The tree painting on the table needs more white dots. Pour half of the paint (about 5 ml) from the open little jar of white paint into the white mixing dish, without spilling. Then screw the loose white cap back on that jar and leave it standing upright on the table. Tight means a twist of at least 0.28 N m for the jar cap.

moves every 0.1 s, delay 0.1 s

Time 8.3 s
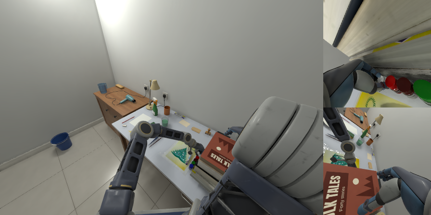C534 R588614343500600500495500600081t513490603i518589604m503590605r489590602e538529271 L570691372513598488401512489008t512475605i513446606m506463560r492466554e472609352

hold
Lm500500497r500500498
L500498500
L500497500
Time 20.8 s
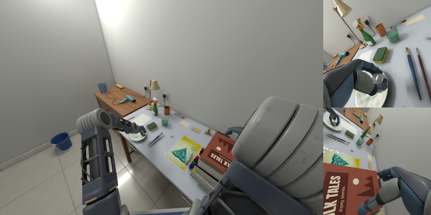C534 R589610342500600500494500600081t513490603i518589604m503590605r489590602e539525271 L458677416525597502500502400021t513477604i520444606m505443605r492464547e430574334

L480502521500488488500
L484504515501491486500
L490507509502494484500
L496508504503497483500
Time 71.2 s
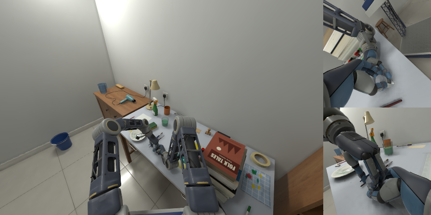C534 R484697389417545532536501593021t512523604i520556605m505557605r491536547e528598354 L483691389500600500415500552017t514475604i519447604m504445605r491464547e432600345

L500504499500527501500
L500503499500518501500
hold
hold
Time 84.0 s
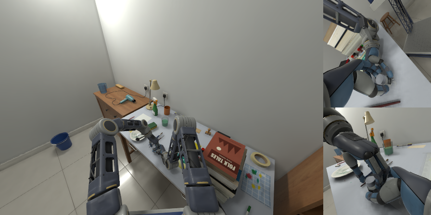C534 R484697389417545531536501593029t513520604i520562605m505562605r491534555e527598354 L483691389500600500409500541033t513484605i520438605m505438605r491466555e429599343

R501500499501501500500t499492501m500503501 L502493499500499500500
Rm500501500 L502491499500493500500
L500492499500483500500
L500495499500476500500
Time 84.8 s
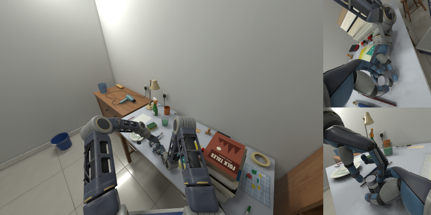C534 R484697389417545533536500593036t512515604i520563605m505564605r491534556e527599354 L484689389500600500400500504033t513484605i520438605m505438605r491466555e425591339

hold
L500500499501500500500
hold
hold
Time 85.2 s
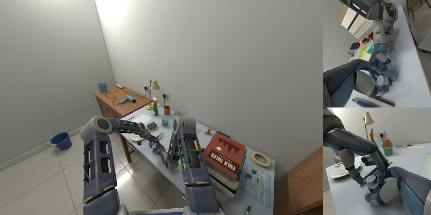C534 R484697389417545533536500593036t512514604i520563605m505564605r492534556e527599354 L484690389500600500400500502033t513484605i520438605m505438605r491466555e425591339

Lt500495500i500505500m501504500
hold
Lt500495500i500505500m500504500
Lt500495500i500505500m500505500
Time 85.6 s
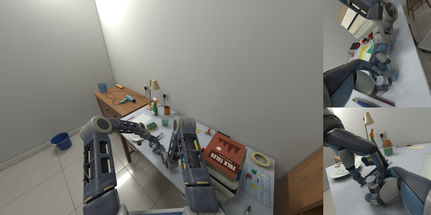C534 R484697389417545533536500593036t512514604i520563605m505564605r492534556e527599354 L484690389500600500400500502026t513480605i520442605m506441605r491466555e425591339

Lt500495500i500505500
Rr499500500 Lt500501500i500505500m500500501
Lt500501500m500499500
Lt501489497i500504499m500506498
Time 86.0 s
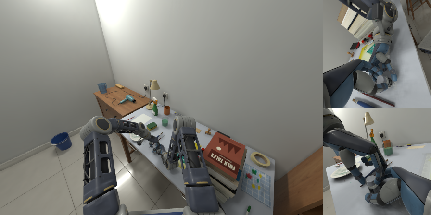C534 R484697389417545533536500593036t512514604i520563605m505564605r492534556e527599354 L484690389500600500400500502021t513478605i520446606m506443606r491466555e425591339

Lt502478493i499507497m499510496r500500498
Lt501484496i499504498m500507498
Lt501484495i499506498m500508497r500500498
Rr501500500 Lt501483494i499508497m500509496r500500498
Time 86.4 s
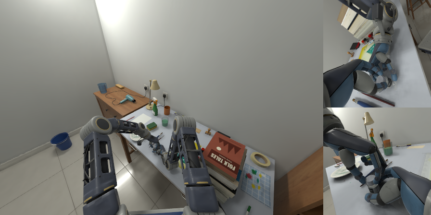C534 R484697389417545533536500593036t512514604i520563605m505564605r491534556e527599354 L484690389500600500400500502018t513476604i520447605m505444605r491466553e425591339

Lt501481494i499509497m499510496r500500498
Lr500500498
Lr500500498
Lr500500498
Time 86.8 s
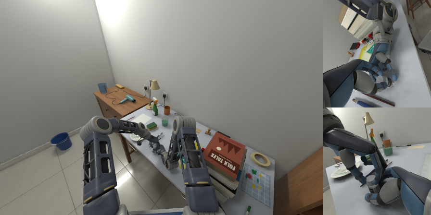C534 R484697389417545533536500593036t512514604i520563605m505564605r492534556e527599354 L484690389500600500400500502017t513475604i520447605m505444605r491466552e425591339

L501500500
L501501500r500499498
L500502499
Lt502481493m500511496r500499498
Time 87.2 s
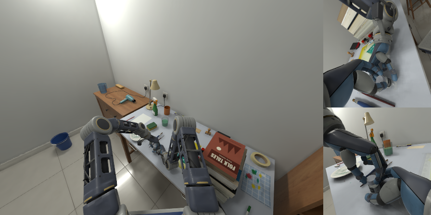C534 R484697389417545533536500593036t512514604i520563605m505564605r492534556e527599354 L484690389500600500400500502017t513475604i520448605m504444605r491466549e425592339

L500502499t502478492i498510497m500512496r500499498
Lt502475490i498511496m500513495
L500502499t502474489i498512496m500514494
Li498511496
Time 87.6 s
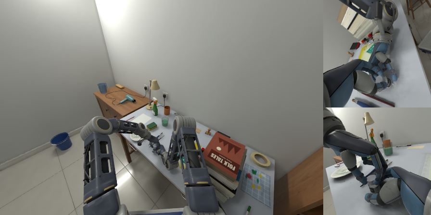C534 R484697389417545533536500593036t512514604i520563605m505564605r492534556e527599354 L484690389500600500400500502016t513475604i520448605m504444605r491464547e425592339

hold
hold
R501500500t500504500i500497500m500496500 L499502499
R502500500t500505500i500496500m500495500
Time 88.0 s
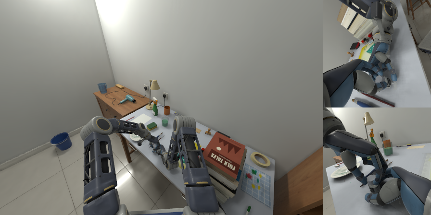C534 R484697389417545533536500593036t512514604i520563605m505564605r492534556e527599354 L484690389500600500400500502016t513475604i520449604m504444605r491464547e425592339

Rt500505500i500496500m500495500
Rt500504500i500496500m500500499 L500502499
R501500499t500504500i500501500
Rt500504500
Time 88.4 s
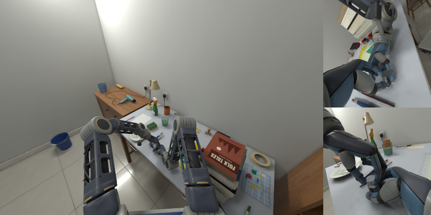C534 R485697389417545533536500593029t512519604i520560605m505561606r492533555e528599354 L484690389500600500400500502015t513474604i520449604m504444605r491464547e425592339

Rt500504500
Rt500504500
Rt500504500
Rt500504499i500497500m500498500
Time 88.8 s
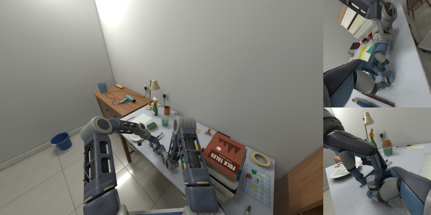C534 R485697389417545533536500593026t513523605i520562605m505562605r492534555e528599354 L484690389500600500400500502015t513474604i520449604m504444605r491464547e425592339

Rt502516494i499492498m500492498r500501498
Rt503526489i499486497m499487496r500500497
Rt503528487i499486496m499486495
Ri499485496r500500498
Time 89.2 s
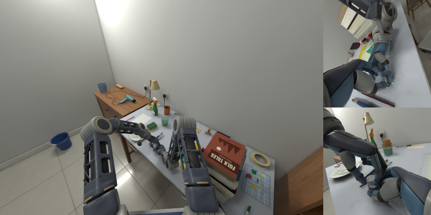C534 R485697389417545532536500593022t513526604i520560605m505560605r492534554e528599354 L484690389500600500400500502015t513474604i520449604m504444605r491464547e425592339

Rt503527488m500486495r500500498
Rr500500498 L499502499500504500500t501474489i498512496m500516494
Rr500500498 L499503499500511500500t501473488
L499503499500519501500
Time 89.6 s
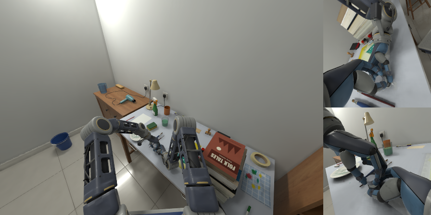C534 R485697389417545533536500593021t513526604i521559605m505560604r492534551e527599354 L484690389500600501400500504015t513474604i520449604m504444605r491464547e425593339

Rr500500498 L499503499500526501500m501516493
L500504498499530500500
L500504498499532500500
Rr500501498 L499503499500530501500
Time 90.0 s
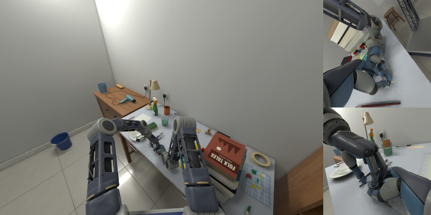C534 R485697389417545533537500593021t514526604i521559605m505560604r492534549e528599354 L484691389501600500408501539013t516473603i520450604m505444604r491464547e429599343

L500503499501525501500t496477490i498508497
L501502500500517500500t495480491i498505498
L501501500500508500500t494483492i499506497m498517493
R499499498500499500500t501526488i497485496r500501499 Lt499480490i499507497m498516494
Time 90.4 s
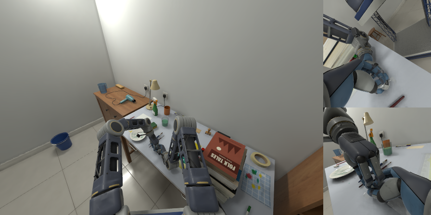C534 R485697390417545533537500593020t514527604i521560605m505560605r492535548e528599354 L483691389500600500429500570002t517465601i519456603m506445604r491464547e436604347

hold
hold
R500499499 L500499499t499480490m499516494
Li498509496m499515494
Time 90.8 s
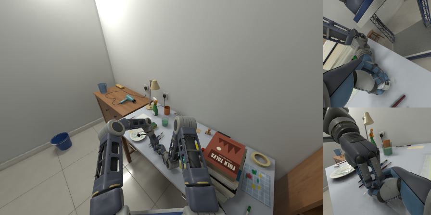C534 R485697390417545532536500593021t513527603i519561605m505561605r492536547e528598354 L484691389500600500429500571000t518463601i519455603m505447604r491464547e436604347

Li498511496
Lm500511495
Rt500524490i499483495 Li497513495
Rt500519493i499487497m500489496 L498500502500499500500t500487494m500510496
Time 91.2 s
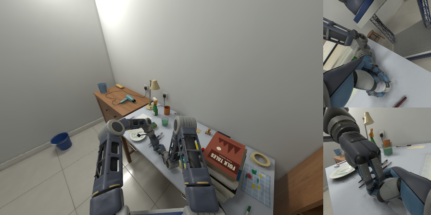C534 R485697390417545532536500593021t514528603i519561606m505560605r492536547e528598354 L484691388501600500430501571000t516457599i521453604m504453603r491464547e436603347

Rt500507498i500495499m500496499 L498501502500493501500t499496498i498506497m500504498r500501502
Rt500499500i499501500m500501500 L498501503501487501500t497514503i501494500m501493501r500501504
Rt500496500i499503500m500503500 L498501503501485500500t497527504i501485501m501486502r501503506
Rt499494500i499503500m500504500 L499502501500484500500t497528505i501485502m501484503r501502506
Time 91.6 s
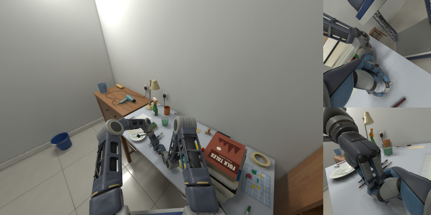C534 R485697390417545532536500593023t515527604i520564606m505562605r492536547e528598354 L484691388500600500423500564000t515458599i519452604m504452603r491465548e434602346

Rt498487501i500503500m500506500r500499504 L500501500500484500500t496527504i501488501r500500505
Rt499486500i500502499m500504500r500499503 L501500500500486500500t496518501i500491500m500495500r500499503
Rt499489500i501501499m500499500r500498507 L500498499500491500500t497511500m500499500
Rt499496500i501499499r500499506 L500497499t500500501i499500500m500501500
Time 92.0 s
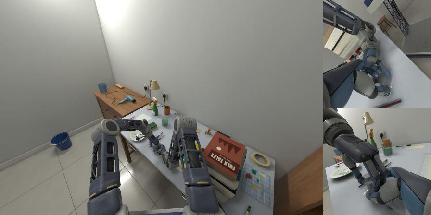C534 R486697389417545532536500593039t513517604i519568606m505568605r492535549e528598354 L484692389500600500411500545038t512488604i520437606m505437605r492466555e430600344

Rt500501500i500496500r500499506 Lt501494501i500502500
Rr500500504 Lt501492500
Rr500500503
hold
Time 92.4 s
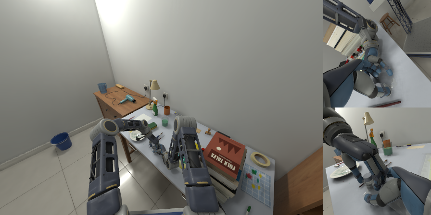C534 R485697389417545532536500593040t513513604i520566605m505565605r492533556e528598354 L484691389500600500409500542037t512487605i520437605m505437605r492466555e429599344

Lt500498500
hold
Ri501498500
hold
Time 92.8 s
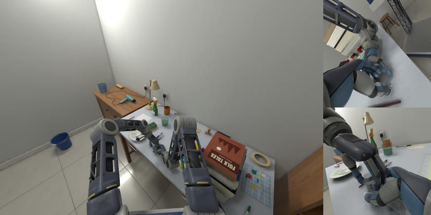C534 R485697389417545532536500593039t513514604i519565605m505565605r492534557e528598354 L484691389500600500409500542034t513484604i520437605m505438605r492466555e429599344

Rr500500499
hold
hold
Rr500501499
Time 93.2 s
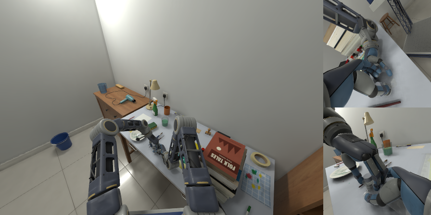C534 R486697389417545532536500593038t513514604i520565605m505565605r492534557e528598354 L484691389500600500409500542034t513484605i520437605m505438605r492466555e429599344

hold
Lt499498500
Ri499498500
hold
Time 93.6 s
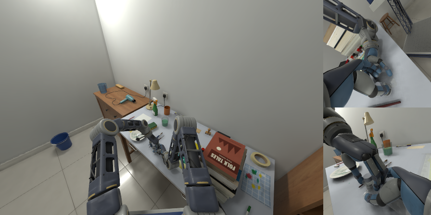C534 R486697389417545532536500593038t513514604i520565605m505565605r491534556e528598354 L484691389500600500409500542034t513484605i520437605m505438605r492466555e429599344

Rr500499500 Lt498499500
hold
hold
hold
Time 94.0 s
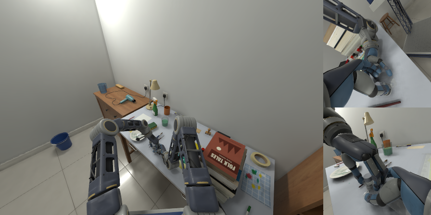C534 R486697389417545532536500593038t513514604i520565605m505565605r491534556e528598354 L484691389500600500409500542034t513484605i520437605m505438605r492466555e429599344

hold
Rr501500499 Lt498499499
hold
Ri501498500
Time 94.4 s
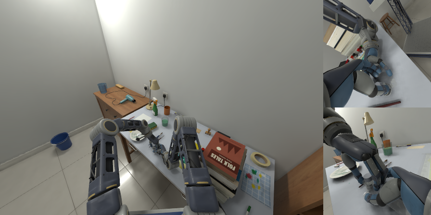C534 R486697389417545532536500593038t513514604i520565605m505565605r492534555e528598354 L484691389500600500409500542034t513484604i520437605m505438605r492466555e429599344

hold
hold
Lt499499500
Rr499500501
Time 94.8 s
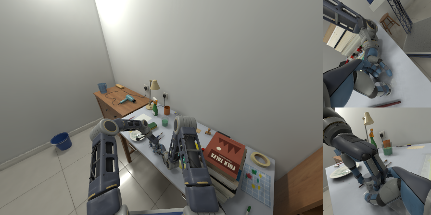C534 R486697389417545532536500593038t513514604i520565605m505565605r492534555e528598354 L484691389500600500409500542034t512484604i520437605m505438605r492466555e429599344

Ri500498500
hold
hold
hold
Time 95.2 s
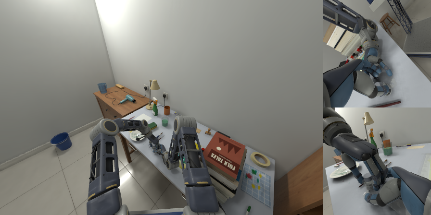C534 R486697389417546532536500593038t513514604i520565606m505565605r491534556e528598354 L484691389500600500409500542034t512484604i520437605m505438605r492466555e429599344

Rr500501500
Ri499498499
Lt499498501
L500499499
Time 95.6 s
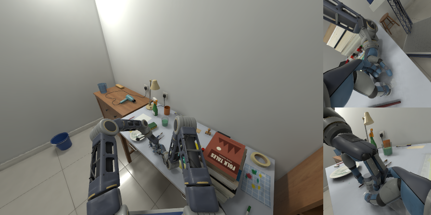C534 R486697389417545532536500593038t513514604i520565605m505565605r491534556e528598354 L484691389500600500409500542034t512484604i520437605m505438605r492466555e429599344

R499500499r501500500 L499499499
R499500500 L498498500500498500500
R499499501i500499500 L497497502500494500500
R498500503 L497497504501490500500t499499499
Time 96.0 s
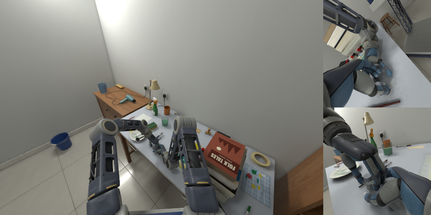C534 R485697390417545532536500593038t513514604i519564605m505565605r492534555e528598354 L483691389500600500409500541033t512483605i520437605m505438605r492466555e429599343

R497500504 L498497505501486500500
R497500505i500500501 L499496506500484500500t501501499
R496500506500500501500i500501500r500500501 L500497505500484500500
R497500505 L500497504500485500500
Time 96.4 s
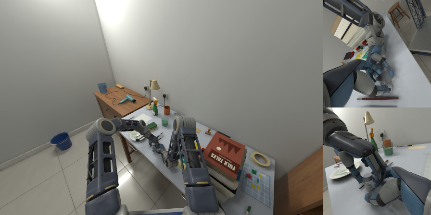C534 R484697392417546532536500593038t513514604i519564605m505565605r492534555e527598354 L482690392500600500402500520033t512483604i520437605m505438605r492466555e426596341

R497500503 L500497503500486500500
R498500503r499500501 L500498503500489500500
L501498501500493500500
R499500501 L501498500501496500500
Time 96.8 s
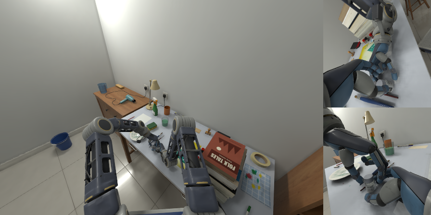C534 R483697393417545532536500593038t513514604i519564605m505565605r492534556e526598354 L482689394500600500400500502034t513484604i520437605m505438605r492466555e425594340

hold
hold
L500499500500500500500
Rr500500499
